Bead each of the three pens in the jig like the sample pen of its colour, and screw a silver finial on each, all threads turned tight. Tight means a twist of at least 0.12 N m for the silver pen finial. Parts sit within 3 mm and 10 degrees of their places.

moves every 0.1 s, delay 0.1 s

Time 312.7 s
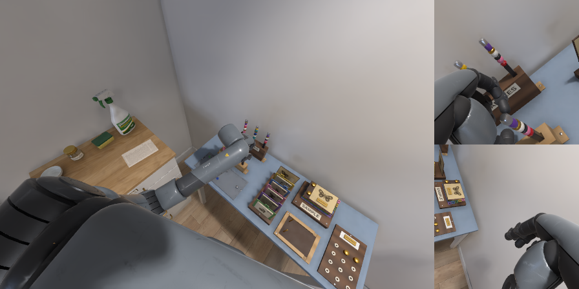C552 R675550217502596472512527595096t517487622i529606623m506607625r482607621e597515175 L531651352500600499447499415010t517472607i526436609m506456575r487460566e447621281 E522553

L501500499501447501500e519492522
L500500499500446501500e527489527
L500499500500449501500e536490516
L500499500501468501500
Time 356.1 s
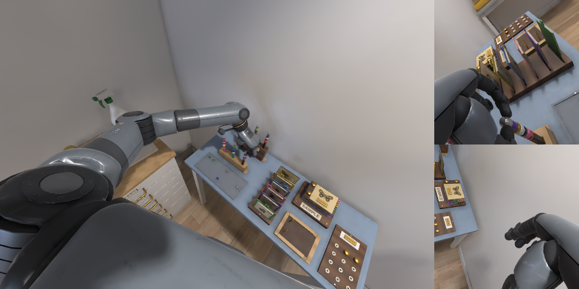C552 R675550217502596472512527595096t517487622i529606623m506607625r482607621e597515175 L533652352500600500416500555004t518469608i525441609m506455563r486458557e440582326 E522553

L498500501500467500500t500505500i501494500m500500502r500501502e472498495
L498500500500460500500t500503500m500501505r500501505
L499499500500461499500m500500506r500502506
L500499499500476499500m500500506r500501506
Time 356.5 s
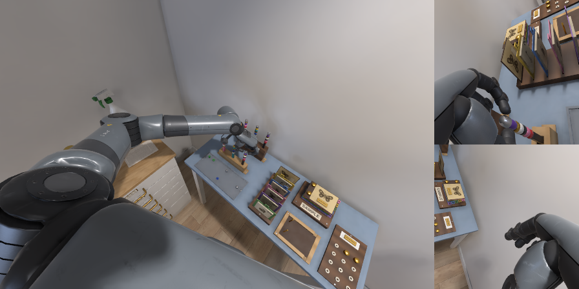C552 R675550217502596472512527595096t517487622i529606623m506607625r482607621e597515175 L533651353499600500400499504010t518472608i526436609m506456568r487459561e429582323 E522553

L501500499m500500505r500501505
Lm500501505
L501501500500500500500
hold
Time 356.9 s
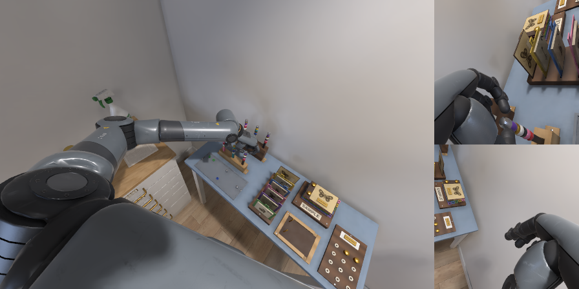C552 R675550217501596472512527595096t517487622i529606623m506607625r482607621e597515174 L533652352499600500400499497010t518472608i526435609m506456574r487460566e428583322 E522553

hold
hold
hold
L501500501t500495500i500506499
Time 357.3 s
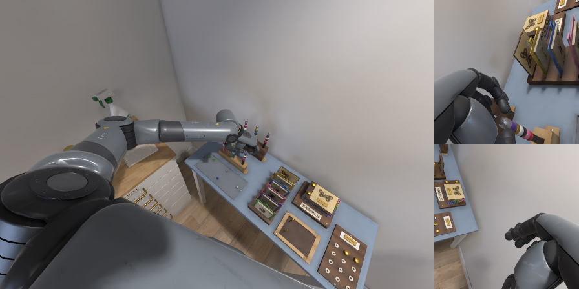C552 R675550217502596472512527595096t517487622i529606623m506607625r482607621e597515175 L533651352500600500400500497010t518472608i526435609m506456575r487460566e428583322 E522553

hold
L501499501i500505500
Li500505500
Li500505500
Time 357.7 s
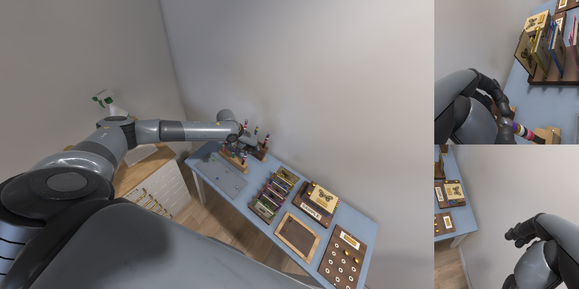C552 R675550217502596472512527595096t517487622i529606623m506607625r482607621e597515175 L533651353500600500400500497003t518468608i525442609m506456575r487460566e428583322 E522553

Lt500499498i500503498
Lt501491495i499509494m500500497r500499498
L500500500500501500500t503483491i499515489r500500497
L499501499500507500500t503481490i499516488m500500497r500500497
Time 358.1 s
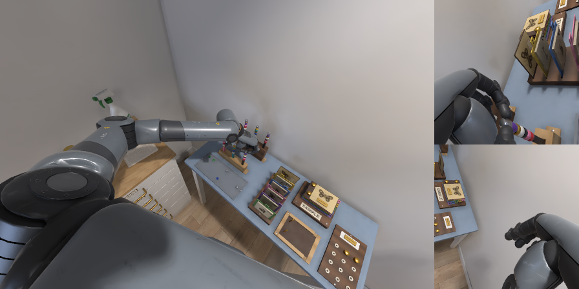C552 R675550217502596472512527595096t517487622i529606623m506607625r482607621e597515175 L533651353500600500400500497001t517467607i525444608m506456572r487460564e428583322 E522553

L499501499500513500500t503480490i498519488m500500497r500500497
L499501499500511500500t503482491i499517489m500500497r500500497
Lt502486494i499514492m500500497r500500497
Lt502487494i499513492m500500497r500500497
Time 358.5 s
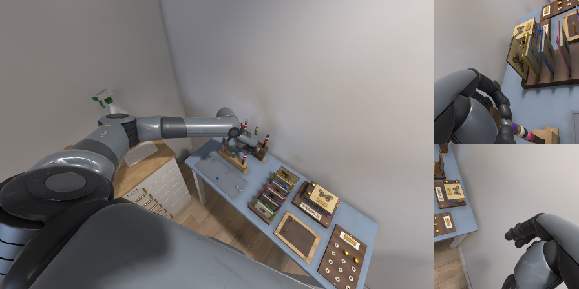C552 R675550217502596472512527595096t517487622i529606623m506607625r482607621e597515175 L533651352500600501401500511001t518467607i525444609m506456569r487460561e430581323 E522553

Lt502485493i499514491m500500497
L499501500500502501500t503482491i499517489m500500497r500499498
L500501500500514501500t503480489i499519487m500500497
L500501500500526501500m500499498r500499499
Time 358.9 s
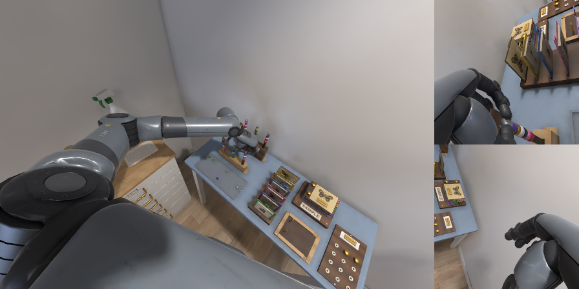C552 R675550217502596472512527596096t517487622i529606623m506607625r482607621e597515175 L533651352500600501402500519001t518467607i525444609m506456565r487459558e432581324 E522553

L501501500500532500500r500499499
L501501499500531500500m500499499r500499499
L501501499500520500500
L500501500500508501500
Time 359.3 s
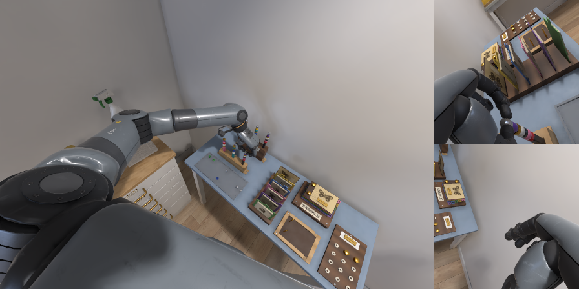C552 R675550217502596472512527595096t517487622i529606623m506607625r482607621e597515174 L534651352501600501417501556002t518467607i525444609m506455563r486458557e440580326 E522553

hold
L500501500
L500501500500502501500
L500501500500514501500
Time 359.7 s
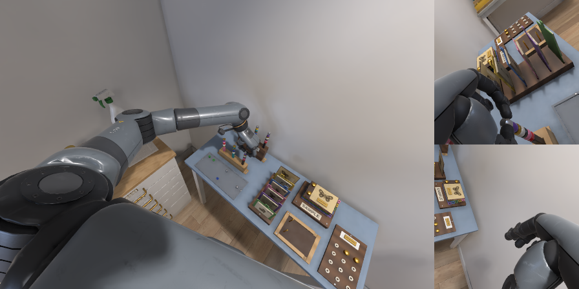C552 R675550217502596472512527595096t517487622i529606623m506607625r482607621e597515175 L534651352501600500418500558002t519467607i525444609m506455563r486458557e441580327 E522553

L500501499500527501500
L501501499500533500500
L501501499500531500500
L501501499500520501500
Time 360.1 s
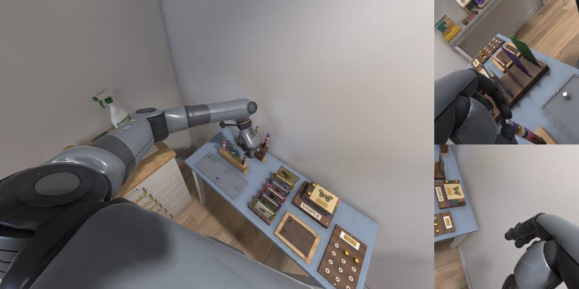C552 R675550217502596472512527595096t517487622i529606623m506607625r482607621e597515175 L534651352501600500449501586002t520468607i525444609m506455563r486458557e453580328 E522553

L500501499
hold
hold
Lt499479489r500499500
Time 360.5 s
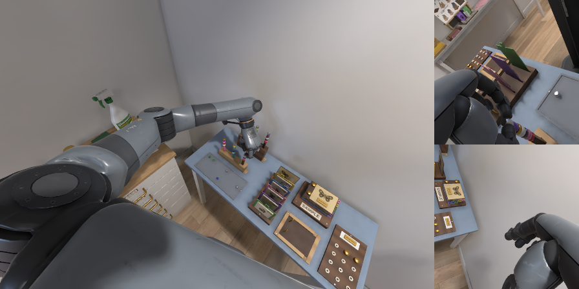C552 R675550217502596472512527595096t517487622i529606623m506607625r482607621e597515175 L534651351501600500455501589002t520468607i525444609m506455563r486458557e456579328 E522553

Lt499484493i499515490
L501501500501499500500t500494498i500506497r500501500
Lt500501500i500499500r500501500
L499501502500498500500t500501500
L498501503500494500500t500502500i500498500e495497502
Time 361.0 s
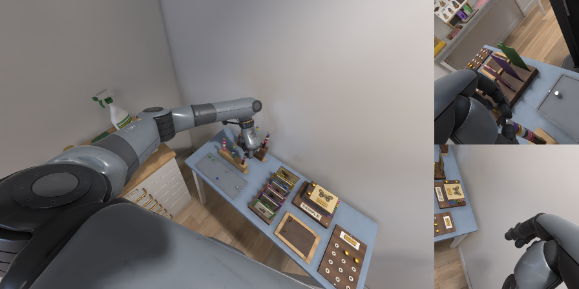C552 R675550217502596472512527595096t517487622i529606623m506607625r482607621e597515175 L534651351501600500454500589003t520469608i525443609m506455563r487458557e455580328 E522553

L498500503500478501500t500503500i500497500
L499499502500462501500t500506500i501493500m500500502r500500502
L497500501500455500500t499503500m500501505r500501505
L497500501501453499500t498500500m500500506r500501505
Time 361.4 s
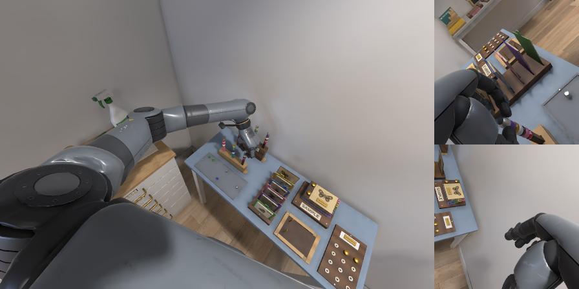C552 R675550217501596472512527595096t517487622i529606623m506607625r482607621e597515174 L533652352499600500424499565010t520473607i525438609m506455564r487458558e441580327 E522553

L497500501501452499500t498499500m500500506r500501506
L499499499500453499500t498499500m500500506r500501505e466510485
L500499499500454499500m500501505e474522479
L500499499500455499500r500500502
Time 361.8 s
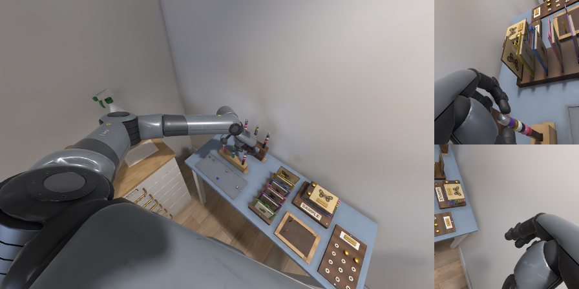C552 R675550217502596472512527595096t517487622i529606623m506607625r482607621e597515174 L532652353498600500400498500010t518472608i526436609m506456573r487460565e427585321 E522553

L500499499501455498500
L499499499501454499500
L499499500501453500500
L500499501501454500500
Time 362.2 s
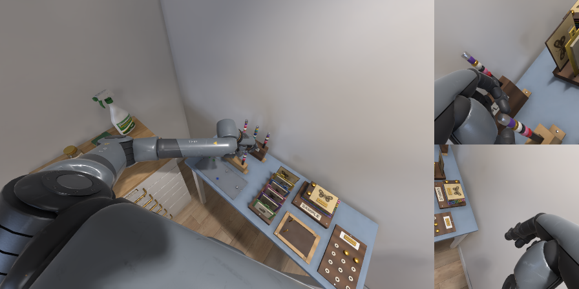C552 R675550217502596472512527595096t517487622i529606623m506607625r482607621e597515175 L532652353499600499422499438010t517472608i526436609m506456575r487460566e428599310 E522553

L501499500502469499500
hold
L499500501
hold
